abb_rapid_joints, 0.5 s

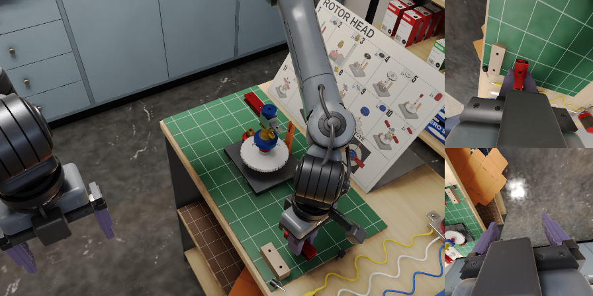R joints -17 7 -18 119 7 -101 12, 314 -168 1127, 0 0 -100, 0 -100 0, 94. L joints 4 13 -22 64 -28 -60 -124, 377 207 899, 1 0 -100, -17 99 0, 22. Torso joints 786. Base. Camera 644 -109 1619, -58 31 -75, 48 88 0
T_ROB_R: MoveAbsJ [-16.9,7.1,-17.9,119.3,6.9,-101.2,12.4], vmax, fine, tool0;
T_ROB_R: g_MoveTo 94.0;
T_ROB_L: MoveAbsJ [4.4,13.1,-22.5,63.9,-27.8,-59.6,-123.7], vmax, fine, tool0;
T_ROB_L: g_MoveTo 22.4;
Set_torso [785.6];
Set_base [0.0,0.0,0.0];

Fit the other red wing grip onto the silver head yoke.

T_ROB_R: MoveAbsJ [-16.8,7.1,-17.9,119.4,6.9,-101.2,12.4], vmax, fine, tool0;
T_ROB_L: MoveAbsJ [-14.7,15.8,-5.8,94.8,-50.0,-71.7,-118.3], vmax, fine, tool0;
T_ROB_L: g_MoveTo 0.4;
Set_base [-0.1,0.1,0.0];
